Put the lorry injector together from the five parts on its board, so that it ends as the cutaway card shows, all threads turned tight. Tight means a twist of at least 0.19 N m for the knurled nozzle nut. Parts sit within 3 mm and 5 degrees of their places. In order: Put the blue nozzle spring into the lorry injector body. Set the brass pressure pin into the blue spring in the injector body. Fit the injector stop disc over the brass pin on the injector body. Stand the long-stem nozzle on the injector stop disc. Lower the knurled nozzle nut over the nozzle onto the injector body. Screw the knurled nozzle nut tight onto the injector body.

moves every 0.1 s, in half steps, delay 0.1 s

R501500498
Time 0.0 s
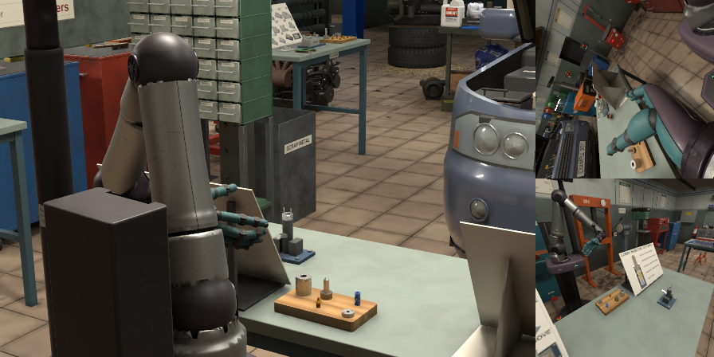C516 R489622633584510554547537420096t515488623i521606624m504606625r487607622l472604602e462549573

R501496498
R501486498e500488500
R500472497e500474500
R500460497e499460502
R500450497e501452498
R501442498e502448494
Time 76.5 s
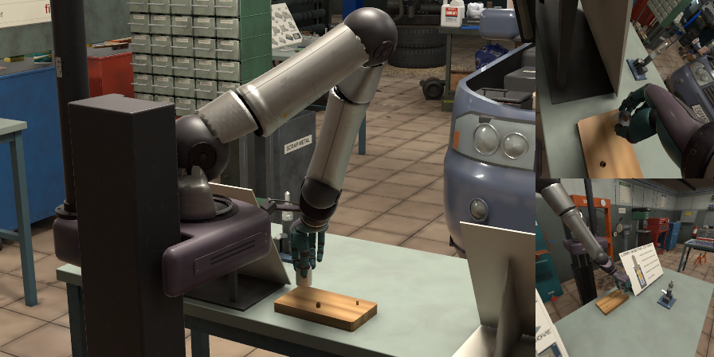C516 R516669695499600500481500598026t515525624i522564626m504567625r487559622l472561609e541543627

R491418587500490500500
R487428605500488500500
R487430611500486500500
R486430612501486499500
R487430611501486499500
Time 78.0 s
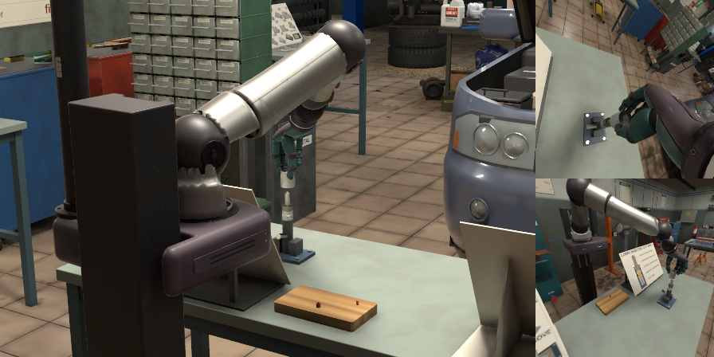C516 R509642762500600500457500590026t515525624i522564626m504567625r487559622l472561609e532555657

R500548503
R501540499500500500500
R500522497
R498508496
hold
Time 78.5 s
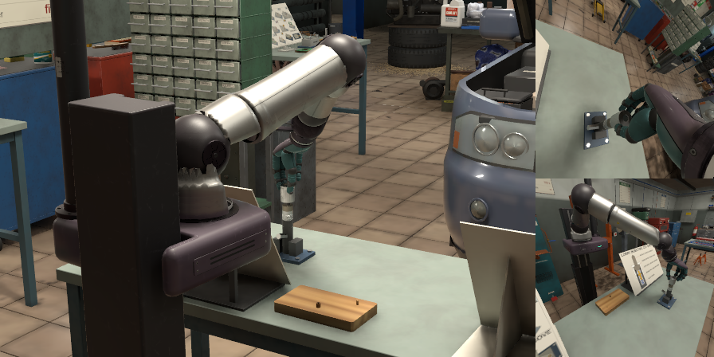C516 R509650762500600500457500590026t515525624i522564626m504567625r487559622l472561609e532560659

hold
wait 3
Rt503514497
R501496496
hold
hold
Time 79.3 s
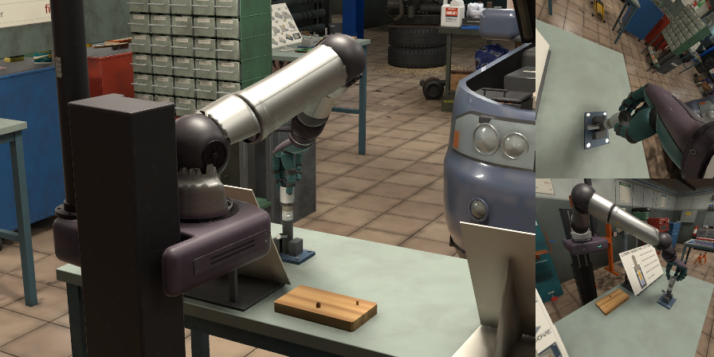C516 R509650762500600500457500590026t516525624i522564626m504567625r487559622l472561609e532560659

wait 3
Rt500514497m500496499
hold
hold
R500500497
R500502497
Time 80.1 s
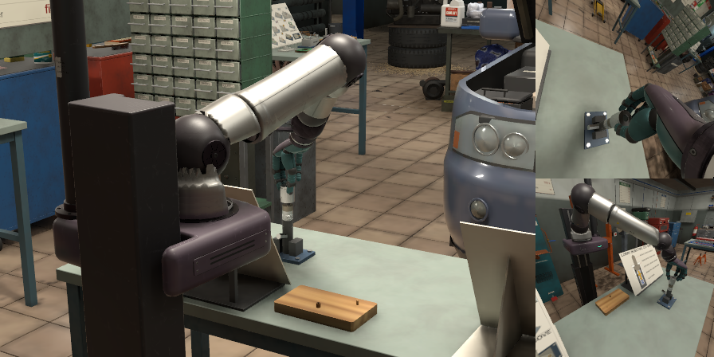C516 R509651762500600500457500590026t515525624i522564626m504567625r487559622l472561609e533560659

R500504497
R500506497
R500506497
R500506497
R500506497
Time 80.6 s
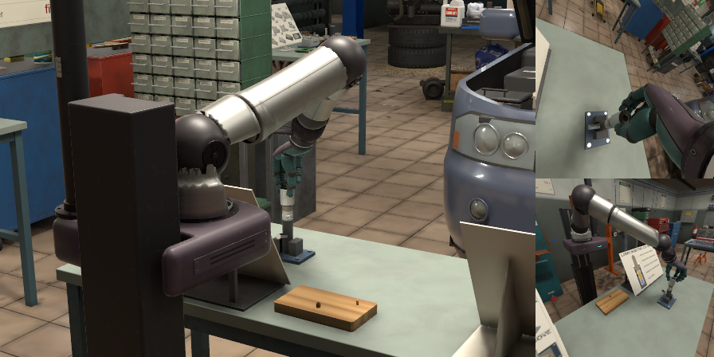C516 R509652762500600500457500590026t515525624i522564626m504567625r487559622l472561609e533561660

R500506497
R500506497
R500508497
R501510496
R501510496
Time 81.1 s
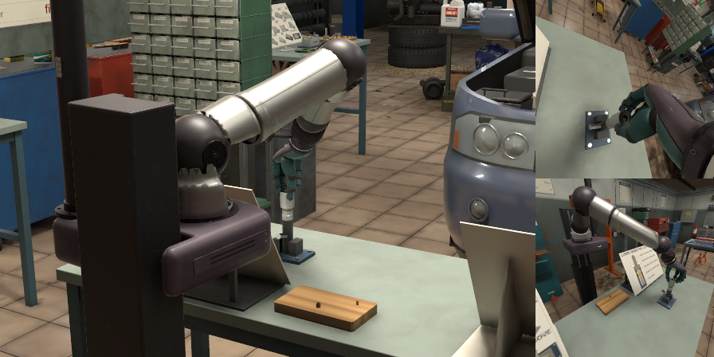C516 R509655762500600500457500590026t515525624i522564626m504567625r487559622l472561609e533563660

R500510497
R500510497
R500512497
R500510497
R500510497
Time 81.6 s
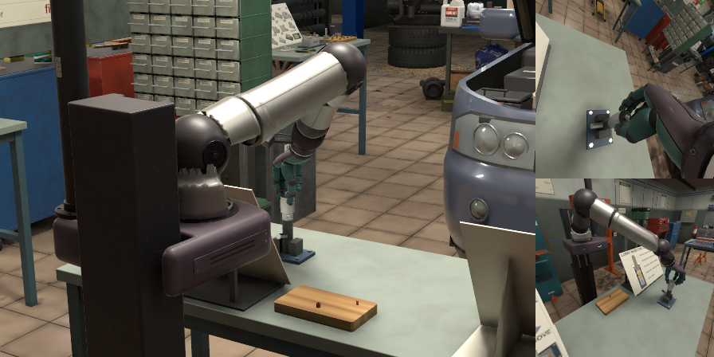C516 R509658762500600500457500590026t515525624i522564626m504567625r487559622l472561609e533564661

R500510497
R500510497
R500508497
R500504497
hold
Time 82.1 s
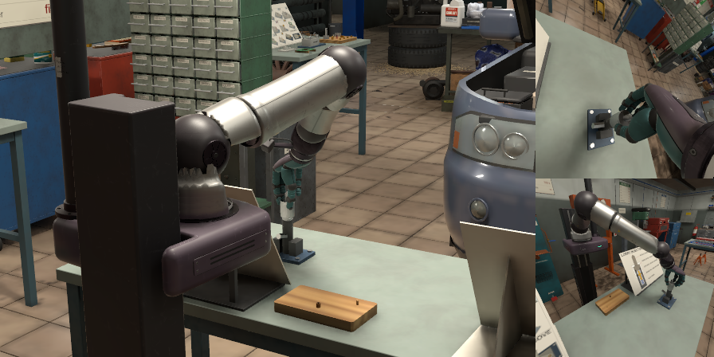C516 R509660762500600500457499590026t515525624i522564626m504567625r487559622l472561609e533566661

R500502497
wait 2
R500502497500516500500
R500502497500532500500
R500502497500544500500
R500502497500546500500
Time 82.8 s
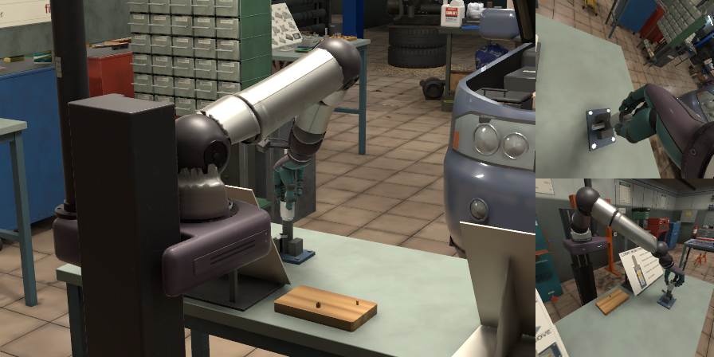C516 R509660762500600501472499596025t514525624i522564626m504567625r487559622l472561609e528559663

R500504497500546500500
R500502497500544500500
R501502499500532500500
Rt504514497m500495499
hold
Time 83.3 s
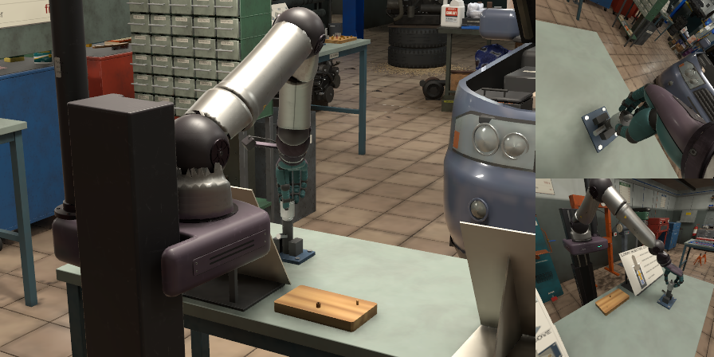C516 R509660763500600501499499600025t514525624i522564625m504567625r487559622l472561609e513548670

R501502496
hold
R500498497
hold
hold
R500498497
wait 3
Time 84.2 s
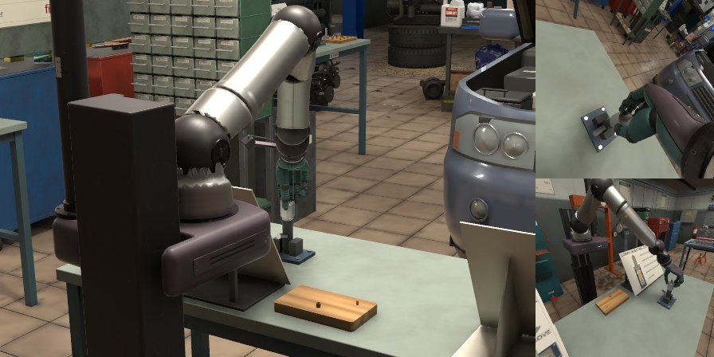C516 R509660763500600501499499600025t516525624i522564625m504566625r487559622l472561609e513548670

hold
Rt501513497i499492498
R501500496500504500500t500506499i499496499m500498499
R500504494500508500500t500499500i500501500m500501500
R500504494500510500500t500498500i500502500m500502500r500503500l500503500
R504502496500512500500t501496500i500504500m500504500r500505500l500505500
R524496495t500493500i500510500m500507500r500513500l501512500
R544492494t500496500i500510499r500513500l500512500
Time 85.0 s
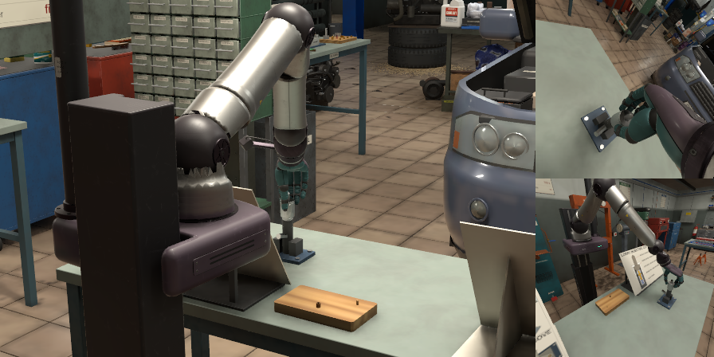C516 R510660763500600501506499600035t516520624i521570626m503571625r487565622l472567609e509546672

R549492494i500506500l500510500
R534496502500500500500t500501500i500501500m501501500
R508498521
R484498537m500499500
R463498531
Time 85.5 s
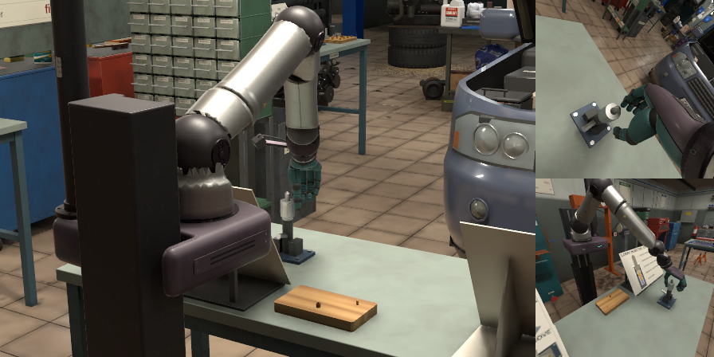C516 R515660766500600500506500600041t515519624i522575626m504575625r487575622l472577609e513549671

R449498510
R435496500t503504500
R425498496t509506500
R426496483t512511500
R442498463t507511500
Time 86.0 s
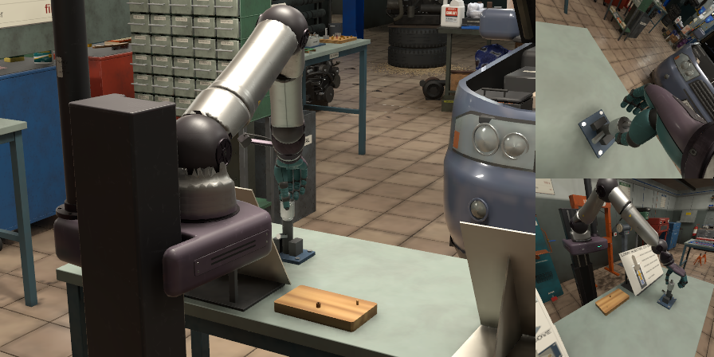C516 R502660766500600500506500600041t516518624i522575626m504574625r487575622l472577609e502546675

R470498445t500502500
R498498443t498499500
R527498465t498497500
R548500487t499498500
R565500495
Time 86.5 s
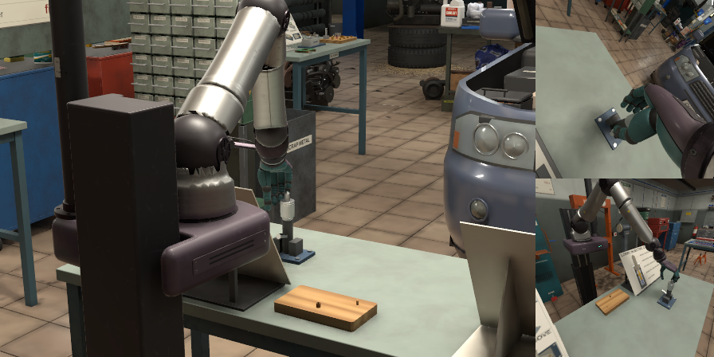C516 R501660759500600501505499600040t516520624i522575626m504574625r489581622l472577609e501541672

R576500492r499492499
R574500485r499489498
R567502483m499491498r500493499
R550502505i498492499m500491498r499500500
R528502532i498487499m500498499r500502501
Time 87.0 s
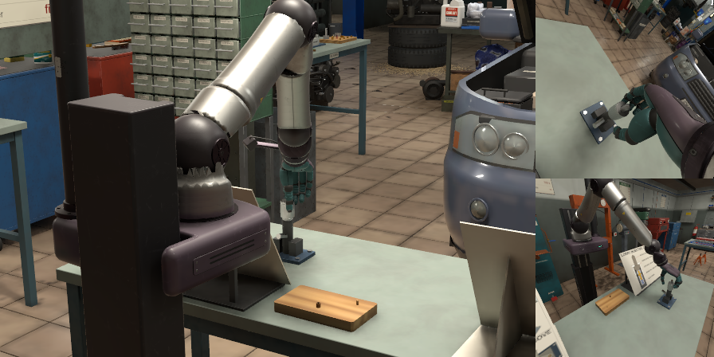C516 R515659758500600501506499600044t515519624i522583626m504574625r487572621l472577609e514545668

R501500552i499492499m500501500
R481498556i500499500
R463498534i500502500r500501500
R451498512
R436496501
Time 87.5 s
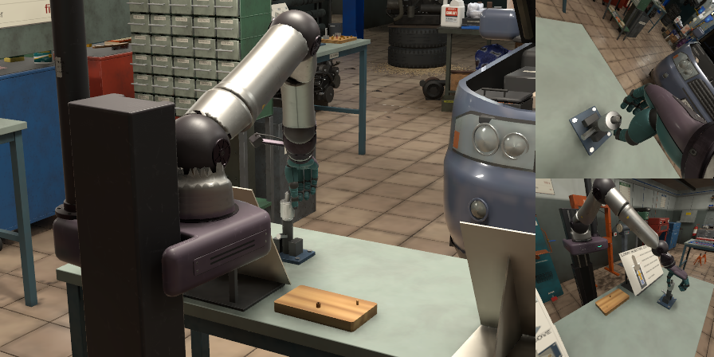C516 R513660767500600500506500600045t508514624i521574625m504574625r487575622l472577609e510549673

R428498496t508506500
R427496482t511512500
R442498463
R470498445t501502500
R498498443t498499500
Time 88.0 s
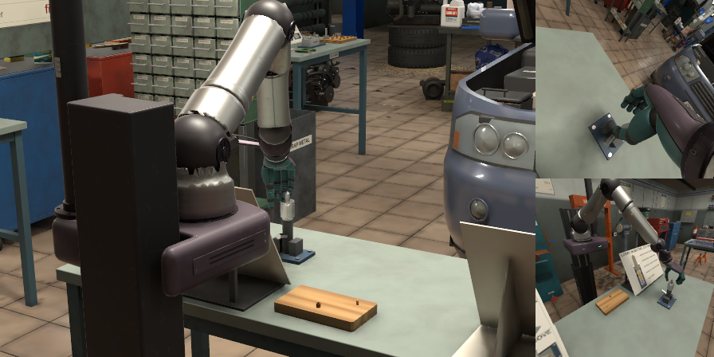C516 R499660764500600501506499600037t517521624i521574625m504574625r487575622l472577609e498542675

R528498464t498498500
R548500487
R565500495r499495499
R575500493r499491499
R574500485r499489499
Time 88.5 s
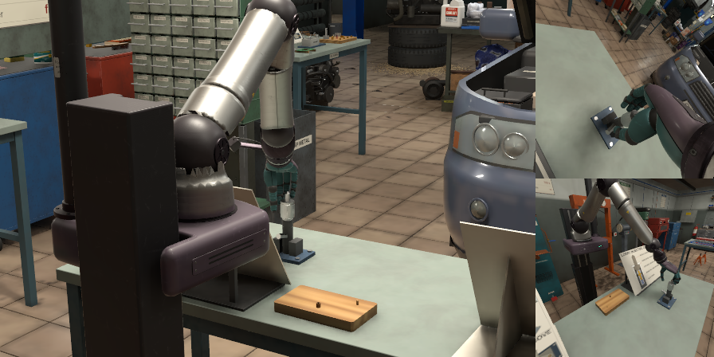C516 R507660759500600501505499600043t515520624i521574625m505582626r487578622l472577609e507543670

R567502483m499491499r500493499
R551502504i499493500m500491499r499500500
R529502530i498488500m500498500r500502500
R501500552m500501500r500503500
R481498556i500499500
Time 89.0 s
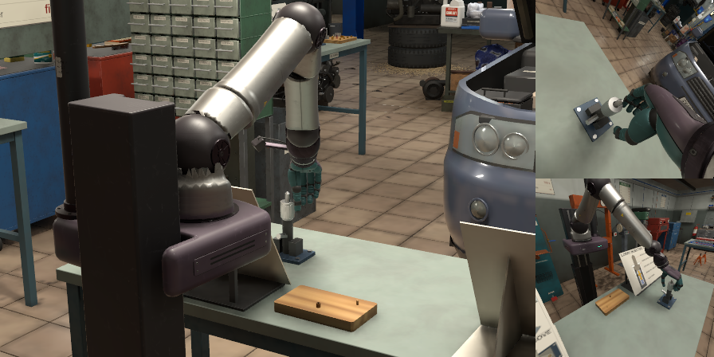C516 R517660763500600500506500600038t515520624i520573626m504573625r487574621l472577609e514549669

R462498535r500501500
R451498512i501502500
R438496500i500501500
R426498497t509506501
R426496483t512511501
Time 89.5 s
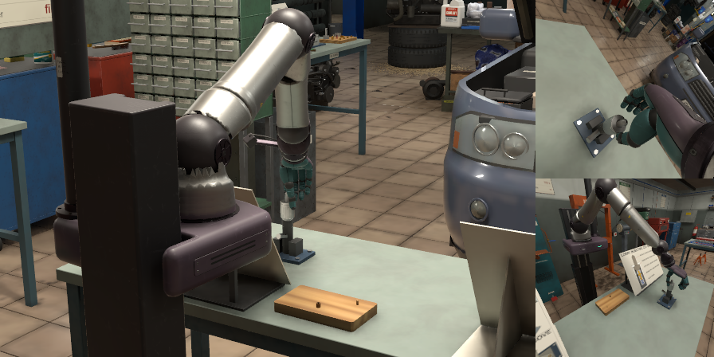C516 R506660767500600500506500600047t511512624i521574626m504574625r487575621l472577609e505548674

R442498463t508512500
R471498443t501502500
R498498443t498499500
R527498465t497497500
R548500487
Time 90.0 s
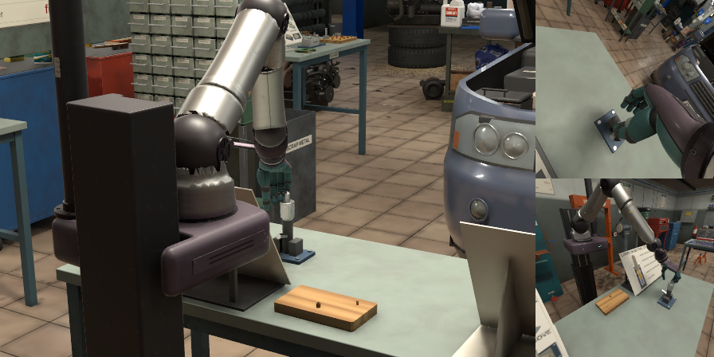C516 R499660759500600501506499600039t516520625i521574626m504574625r488579622l472577609e499541673

R565500495
R575500490r499492500
R574500485r499489499
R566502485m499491499
R553502505i499492499m500491499r500499500
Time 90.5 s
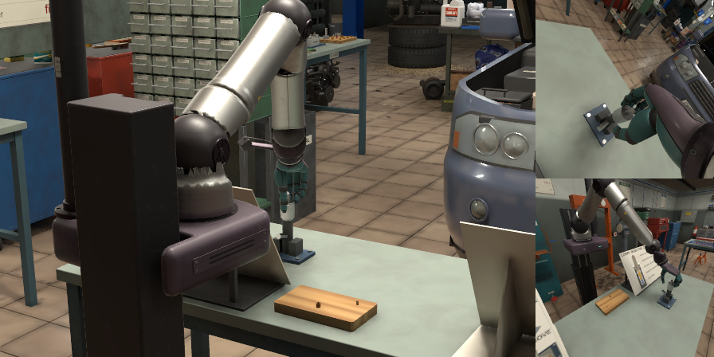C516 R511660759500600501506499600046t515519625i522583626m504578626r487573621l472577609e512544668

R529502530i499488499m500498500r500502500
R501500552
R481500556i500499500m500502500r500502500
R462498535i500502500
R451498512
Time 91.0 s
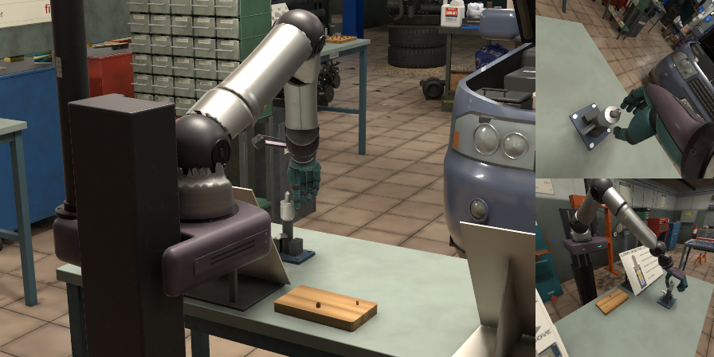C516 R514661767500600500506500600043t512516625i521573625m504574625r487575621l472577609e512551672

R438496500
R428496496t509506500
R427496482t511512500
R442498463t507511499
R470498445t500502500
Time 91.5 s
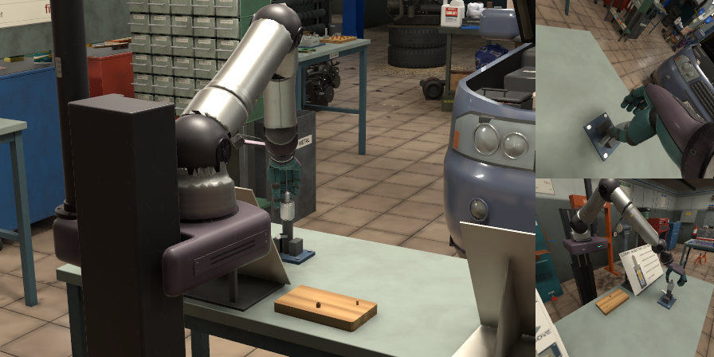C516 R501660766500600500506500600039t516520624i521574625m504575625r487575621l472577609e499545675

R498496443t498499500
R528498464t497498500
R548500487
R565502495r499495500
R575500493t500499500r499492499
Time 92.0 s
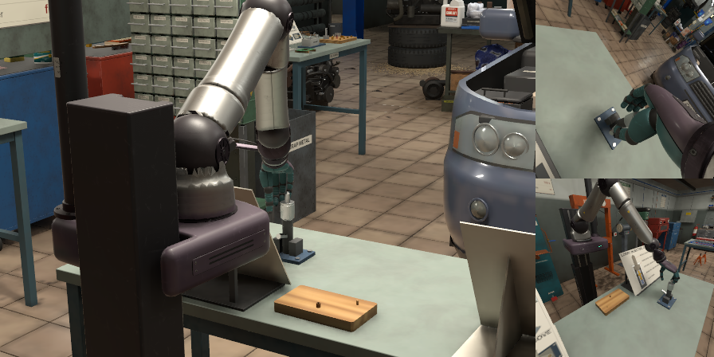C516 R502660759500600501505499600040t515520624i521574625m504575625r489583622l472577609e504542672

R574500485r499489499
R562502484m499491499
R521502503i499492500m500491499r500499500
R476502526i498488499m500497499r500502500
R460500531i499489499m500501500r500503500
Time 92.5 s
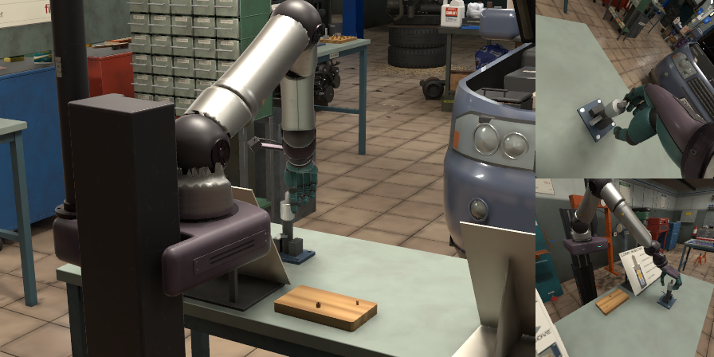C516 R514660759500600501506499600042t515519624i521579626m504573625r487572621l472577609e511546670

Ri500492499
Ri500498500
R501498499500500500500i500502500
Ri500504500
hold
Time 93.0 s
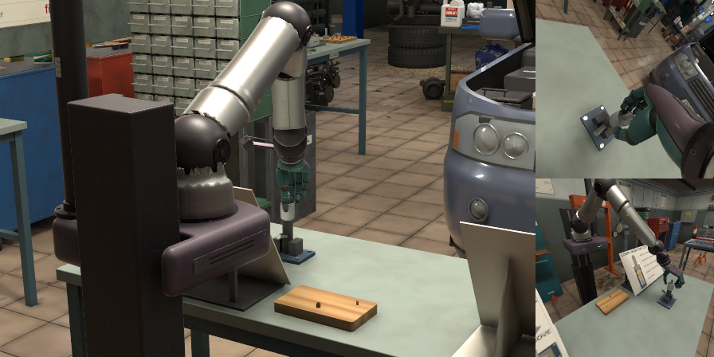C516 R509661763500600500506500600039t515519624i520572625m504574625r487575621l472577609e508546672

hold
hold
R522498494e527512492
R542498493e546518483
R549498494
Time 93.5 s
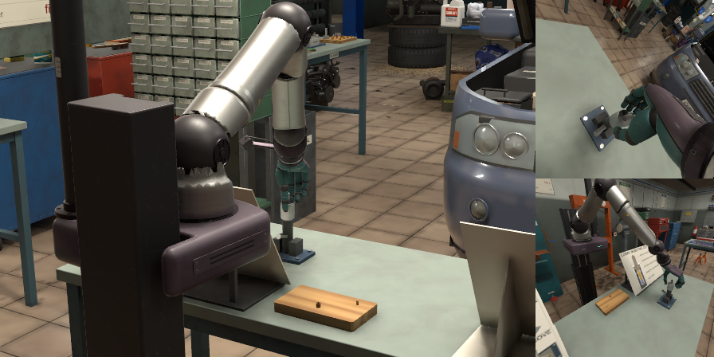C516 R511661762500600500506500600040t515519624i521574625m504574625r487575621l472577609e511547670

R535498503
R509498522
R484498537
R461500530
R448498512
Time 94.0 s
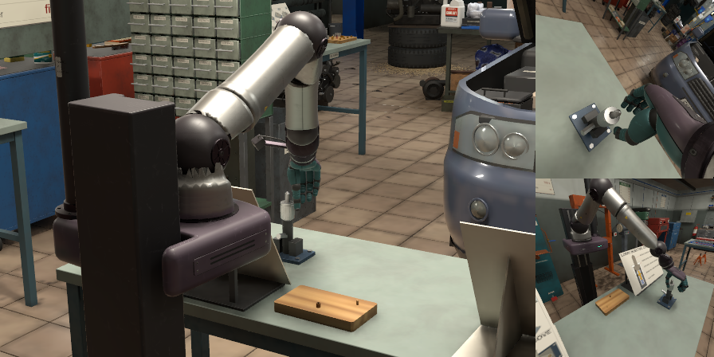C516 R514661767500600500506500600043t512516624i521574625m504574625r487575621l472577609e513551672

R435498500t504503500
R426498494t509506501
R426496483t512511501
R442498463t508512500
R470498445t501502500
